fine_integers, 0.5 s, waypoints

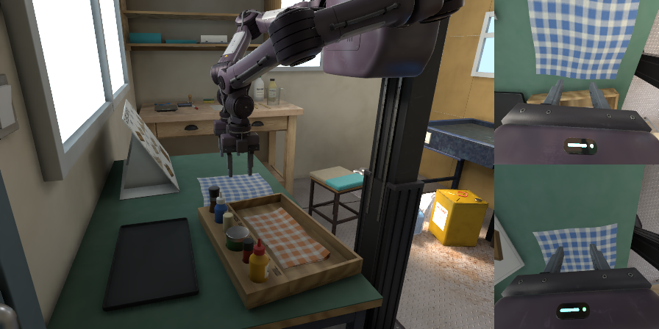R 391 -271 102, 0 0 -100, -100 7 0, 50. L 406 -74 101, 0 0 -100, -100 7 0, 50. Base. Camera 639 804 460, -26 -90 -35, -96 28 0
39149,-27095,10185,-21428,22965,30,5031,40582,-7389,10113,21416,-22970,-11,5036,0,0,0

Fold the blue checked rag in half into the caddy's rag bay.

39188,-27249,1455,-21427,22961,36,5031,40345,-7523,1457,21422,-22974,-21,5036,-6,3,3
